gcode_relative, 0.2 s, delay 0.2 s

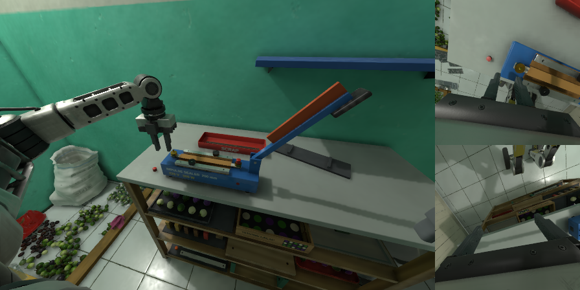R 319 -251 221, 0 0 -100, 0 100 0, 110. L 447 379 124, 0 0 -100, 29 -96 0, 31. Base. Camera 122 34 424, 77 32 -56, 38 -93 0

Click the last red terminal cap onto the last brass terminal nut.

T2 G91 G1 X-3.6 Y16.2 Z-34.0 A0.3 B0.2 C1.4 S31.0
